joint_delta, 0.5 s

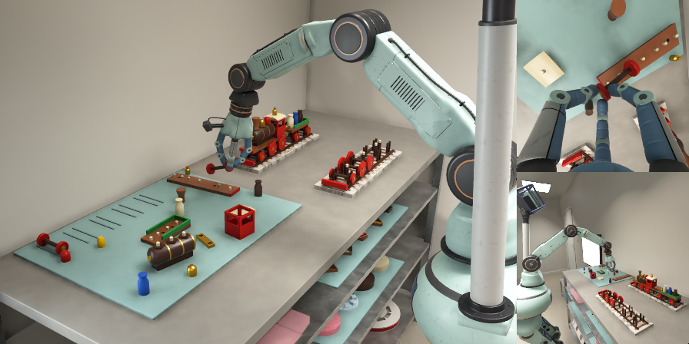R joints 7 40 73 5 49 48, 645 -71 116, 21 2 -98, 52 -85 9, 17, tips 0 -16 146, 14 9 147, -14 7 146. Torso joints 286. Base. Camera -187 1078 683, 50 -78 -39, -84 -54 1

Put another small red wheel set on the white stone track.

R621483534560529370485t500501500i496498498m502500499 B500500500
